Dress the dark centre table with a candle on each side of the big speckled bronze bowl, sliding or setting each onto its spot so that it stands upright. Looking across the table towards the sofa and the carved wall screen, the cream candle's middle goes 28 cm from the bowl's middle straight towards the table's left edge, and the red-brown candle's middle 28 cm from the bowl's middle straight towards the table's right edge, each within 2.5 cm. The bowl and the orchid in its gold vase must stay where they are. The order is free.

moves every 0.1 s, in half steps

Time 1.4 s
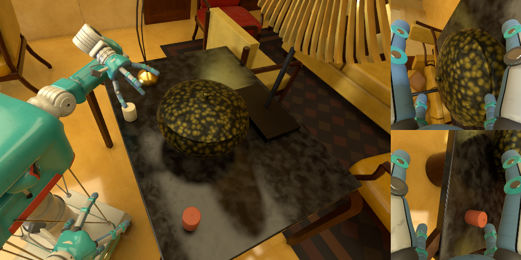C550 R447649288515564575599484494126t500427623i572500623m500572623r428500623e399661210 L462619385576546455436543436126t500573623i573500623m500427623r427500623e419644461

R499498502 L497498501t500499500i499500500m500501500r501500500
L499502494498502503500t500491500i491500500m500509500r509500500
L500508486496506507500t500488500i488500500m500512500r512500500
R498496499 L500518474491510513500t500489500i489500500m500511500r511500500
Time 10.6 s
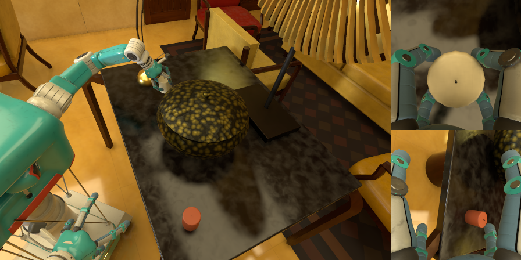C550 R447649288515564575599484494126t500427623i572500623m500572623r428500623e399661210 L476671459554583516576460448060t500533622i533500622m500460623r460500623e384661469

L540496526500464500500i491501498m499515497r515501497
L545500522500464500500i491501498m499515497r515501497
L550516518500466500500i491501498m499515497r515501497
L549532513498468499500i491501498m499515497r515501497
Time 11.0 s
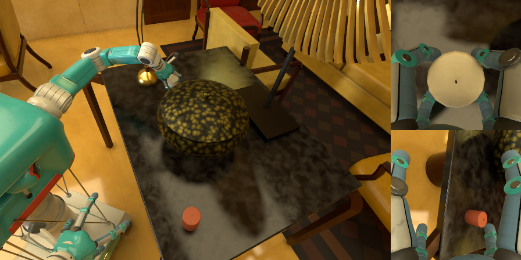C550 R447649288515564575599484494126t500427623i572500623m500572623r428500623e399661210 L486674464547583529587461470060t500533622i533500622m500460623r460500623e394654469

L532550506498478499500i491501498m499515497r515501497e523484498
L513558501i491501498m499515497r515501497e503500499
L500542500500498500500i491501498m499515497r515501497e496510500
L498518499i491501498m499515497r515501497
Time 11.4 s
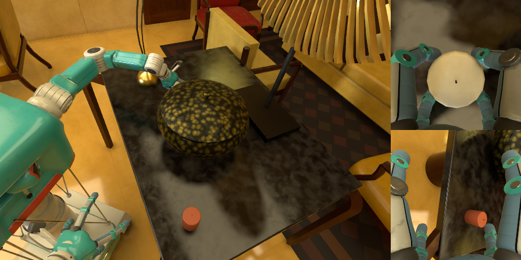C550 R447649288515564575599484494126t500427623i572500623m500572623r428500623e399661210 L489684465546583533589460477060t500533622i533500622m500460623r461500623e396653468

L498506499i491501498m499515497r515501497
L498504499i491501498m499515497r515501497
Li491501498m499514497r515501497
Li490501498m499514497r514502497
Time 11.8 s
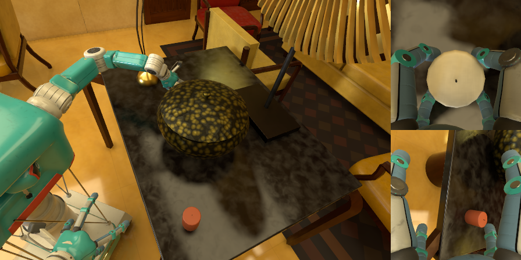C550 R447649288515564575599484494126t500427623i572500623m500572623r428500623e399661210 L489684465546583533589460477060t500534622i533500622m500460623r461500623e396653468

Lt500497499i493501498m499511498r511501498
Lt500499500i497500500m500504500r504500500
Lt500501500i501500500m500499500r499500500
Lt500502500i502500500m500498500r498500500
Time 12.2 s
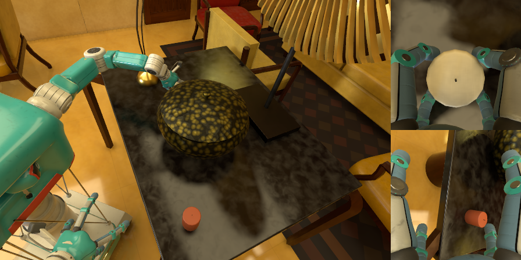C550 R447649288515564575599484494126t500427623i572500623m500572623r428500623e399661210 L490684465546583533589460477063t500535622i535500623m500459623r460500623e396653468

Lt500503500i503500500m500497500r496500500
Lt500504500i503500500m500496500r495500500
Lt500507500i508500500m500495500
Lt500506501m500498500r499500500
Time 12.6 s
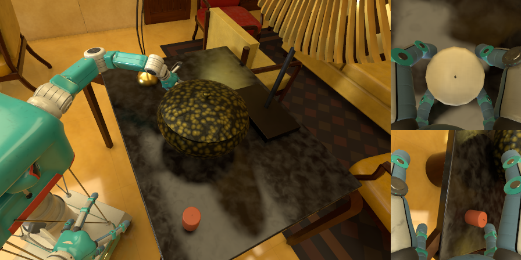C550 R447649288515564575599484494126t500427623i572500623m500572623r428500623e399661210 L489684465546583532589460477072t500540622i540500623m500455623r456500623e396654468

Lm500501500
Lt500502501i502500500
Lt500505500i504500500m500498500r496500500
L494486498t500512500i512500500m500489500r488500500
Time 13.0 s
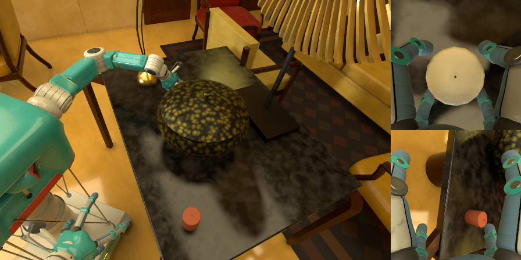C550 R447649288515564575599484494126t500427623i572500623m500572623r428500623e399661210 L489684465546583532589460477077t500545623i545500623m500455623r455500623e396654468

L489468495
L481442488i509500500
L470426481500502500500
L452440474501510503500
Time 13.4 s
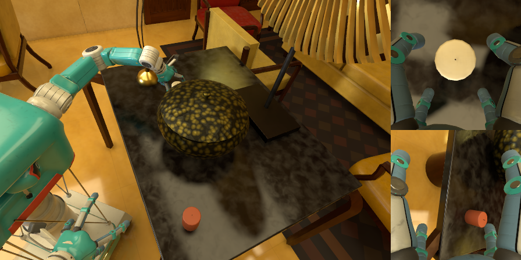C550 R447649288515564575599484494126t500427623i572500623m500572623r428500623e399661210 L484672461546583532588460475097t500555623i555500623m500445623r445500623e395652469

L439466473500520504500t500498500i498500500m500502500r502500500
L436494471497528505500
L438510470496534507500
L443514466497536505500
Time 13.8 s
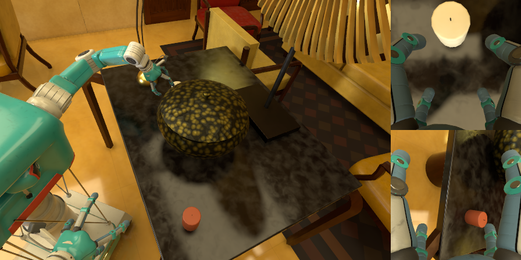C550 R447649288515564575599484494126t500427623i572500623m500572623r428500623e399661210 L471672454548585519582463457093t500553623i553500623m500446623r446500623e386658469

L447508464496536502500
L450500459496536502500
L454496456496536502500
L460492455497536501500
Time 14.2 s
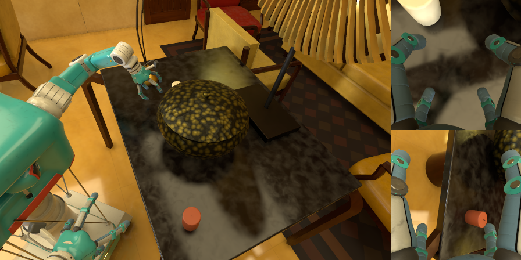C550 R447649288515564575599484494126t500427623i572500623m500572623r428500623e399661210 L461672445550586503568463437093t500553623i553500623m500447623r447500623e378664468

L465486454497536498500
L469482452497536498500
L473480449498536499500
L479476448499536497500
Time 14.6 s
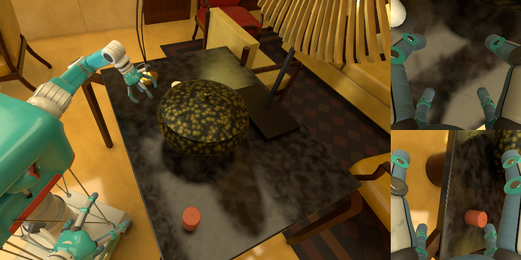C550 R447649288515564575599484494126t500427623i572500623m500572623r428500623e399661210 L455669434551585488548461422093t500553623i553500623m500447623r447500623e376667467

L481474448499536494500
L486474448500536493500
L490472449502536494500
L494472451502534494500
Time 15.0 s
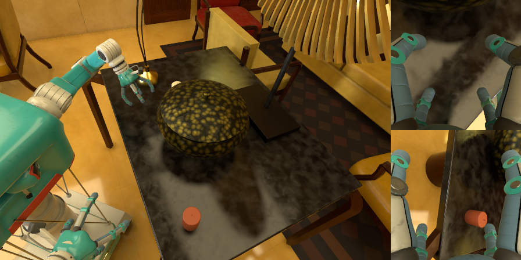C550 R447649288515564575599484494126t500427623i572500623m500572623r428500623e399661210 L452663422550583475524460412093t500553623i553500623m500447623r447500623e380666467

L497476457500530496500
L498482470500522496500
L500488481499514497500
hold
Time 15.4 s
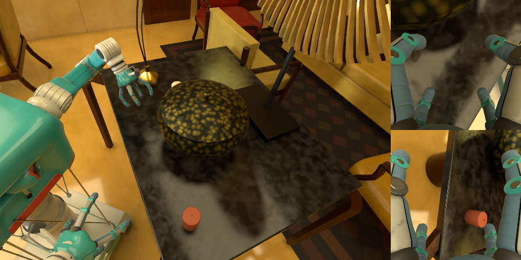C550 R447649288515564575599484494126t500427623i572500623m500572623r428500623e399661210 L452660416548582468510459409093t500553623i553500623m500447623r447500623e384664468

L499496497
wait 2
L499498502
hold
L498498503
hold
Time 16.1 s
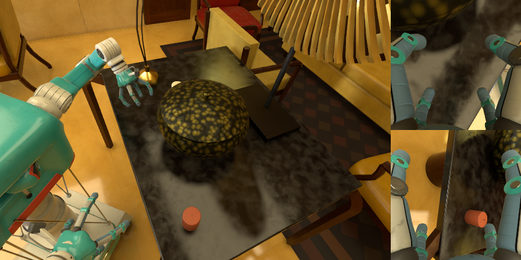C550 R447649288515564575599484494126t500427623i572500623m500572623r428500623e399661210 L452660416548582468510459409093t500553623i553500623m500447623r447500623e385664468

hold
hold
R497494501 L499494502
R497482501e497484501 L497484501501500498500e508496498
R497468501e494468501 L497470501e514488497
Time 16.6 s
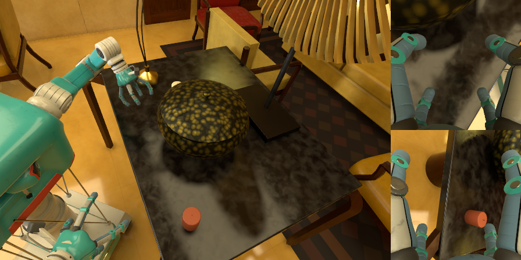C550 R447648288515564575599484494126t500427623i572500623m500572623r428500623e399660210 L452659416548582469510459409093t500553623i553500623m500447623r447500623e385664468

R497456501e494456501 L497456501e517478496
R499448502e496450502 L497448501e521468497
R500448500e496450502 L500448500e517464499
R500456500e493458503 L500458500e508466498
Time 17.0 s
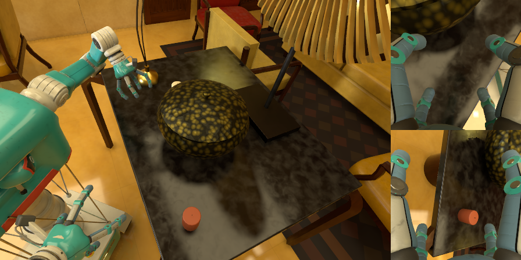C550 R447637288515564575599484494126t500427623i572500623m500572623r428500623e398649210 L452648416549582469510459409093t500553623i553500623m500447623r447500623e389658467

R497458501e493460503 L500458500e506466499
R497458501e493458503 L498456499e506466499
R500456500e493456503 L499454502e506464499
R500456500e493456503 L500456500e504464498
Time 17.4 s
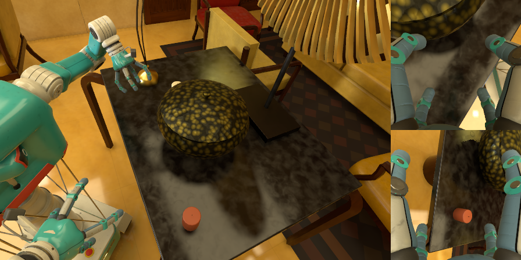C550 R447628288515564575599484494126t500427623i572500623m500572623r428500623e397639211 L452639416548582469510460409093t500553623i553500623m500447623r447500623e391650467

R500454500e496456502 L500454500e506462499
R500458500e496460502 L498458499e506466499
R499462502e496462502 L498462499e507470497
R499466502e494466501 L500466500e505472496
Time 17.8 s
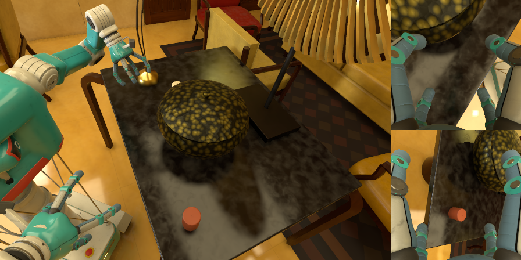C550 R447620288515564575599484494126t500427623i572500623m500572623r428500623e396630211 L452631416548582469510460409093t500553623i553500623m500447623r447500623e392642466

R500474500e493474500 L500474500e499480494
Le502494494
hold
hold
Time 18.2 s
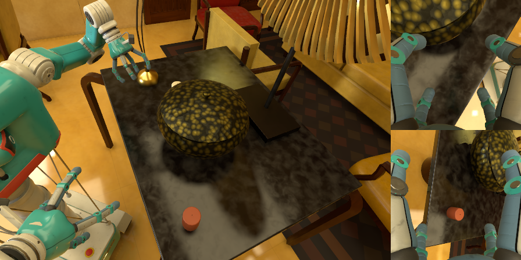C550 R447617288515564575599484494126t500427623i572500623m500572623r428500623e395627212 L452628416548582469510460409093t500553623i553500623m500447623r447500623e392640465

hold
hold
L500500488494502501500e491492503
L504508472488504504500e487486506
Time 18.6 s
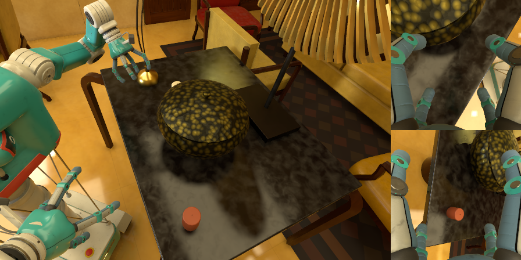C550 R447617288515564575599484494126t500427623i572500623m500572623r428500623e395627212 L452628415548581467509458410093t500553623i553500623m500447623r447500623e392639466

L510518444480508506500e499496502
L516524423474510507500
L523526413474510507500
L525526409474508507500
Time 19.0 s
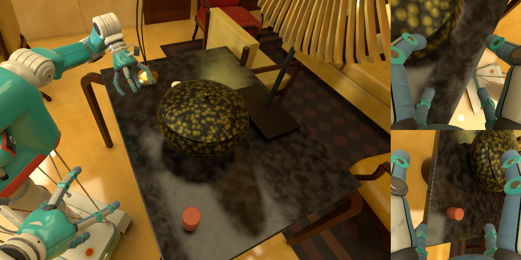C550 R447617288515564575599484494126t500427623i572500623m500572623r428500623e395627212 L456634400541577452507444417093t500553623i553500623m500447623r447500623e395639465

L526526407478506505500
L529524407481504504500
L529522407483504504500
L532522406487502501500
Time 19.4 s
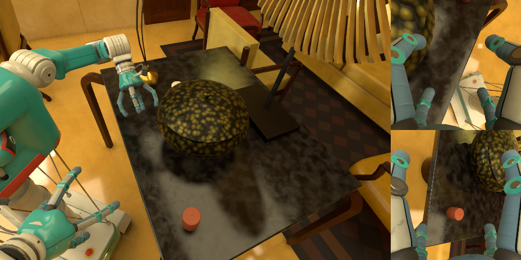C550 R447617288515564575599484494126t500427623i572500623m500572623r428500623e395627212 L462640379536571440506433426093t500553623i553500623m500447623r447500623e406639462

L535522408492500502500e575498465
L537522410494500501500e580508454
L538522408496498500500e582518443
L540522409499496497500e579526432
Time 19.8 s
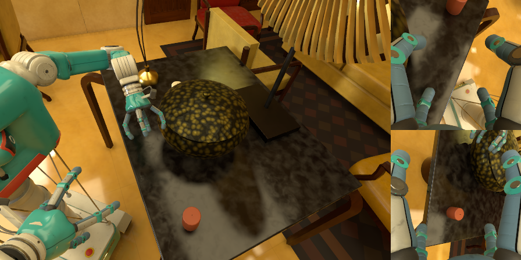C550 R447617288515564575599484494126t500427623i572500623m500572623r428500623e395627212 L471646359536569437508430429093t500553623i553500623m500447623r447500623e423640452

L541522410500496496500
L543524411503494495500
L542526413508492495500
L543524414510492495500
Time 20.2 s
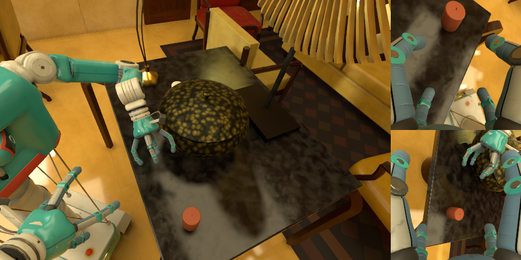C550 R447617288515564575599484494126t500427623i572500623m500572623r428500623e395627212 L480652340541570441509433427093t500553623i553500623m500447623r447500623e438645434

L545526415512490493500
L547528416514488493500
L549530417517488492500
L547532419519486489500
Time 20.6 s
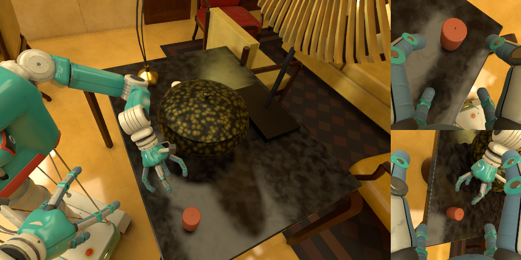C550 R447617288515564575599484494126t500427623i572500623m500572623r428500623e395627212 L491659322549573453512441420093t500553623i553500623m500447623r447500623e449647412

L546532425520486487500
L541528436521488490500
L529520455514490493500
L516512475509494494500
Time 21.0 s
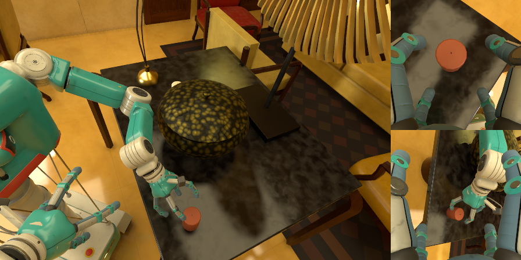C550 R447617288515564575599484494126t500427623i572500623m500572623r428500623e395627212 L501665309558575468515452414093t500553623i553500623m500447623r447500623e453645393

L506504490
hold
L497498501500500500500
hold
